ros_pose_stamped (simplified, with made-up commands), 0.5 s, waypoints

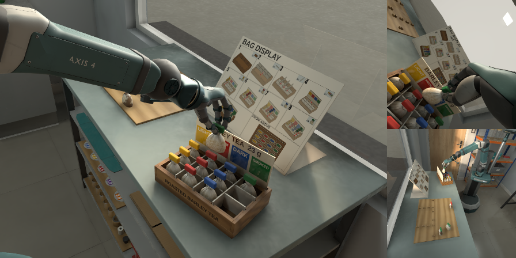R 335 -503 205, -2 -35 -94, 66 -71 25, 8, tips 16 34 124, 21 56 126, 4 58 125. Base. Camera -287 -315 642, 80 -17 -57, -17 -98 5
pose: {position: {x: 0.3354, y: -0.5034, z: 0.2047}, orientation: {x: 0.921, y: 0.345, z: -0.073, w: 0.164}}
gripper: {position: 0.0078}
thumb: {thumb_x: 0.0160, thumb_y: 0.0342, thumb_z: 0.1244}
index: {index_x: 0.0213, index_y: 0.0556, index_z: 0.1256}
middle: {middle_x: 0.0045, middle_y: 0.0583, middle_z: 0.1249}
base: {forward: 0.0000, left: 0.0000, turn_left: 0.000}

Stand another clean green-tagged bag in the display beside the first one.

pose: {position: {x: 0.2368, y: -0.5464, z: 0.1720}, orientation: {x: 0.950, y: 0.255, z: -0.085, w: 0.156}}
gripper: {position: 0.0000}
thumb: {thumb_x: 0.0173, thumb_y: 0.0419, thumb_z: 0.1224}
index: {index_x: 0.0212, index_y: 0.0503, index_z: 0.1240}
middle: {middle_x: 0.0045, middle_y: 0.0572, middle_z: 0.1248}
base: {forward: 0.0001, left: 0.0000, turn_left: 0.000}
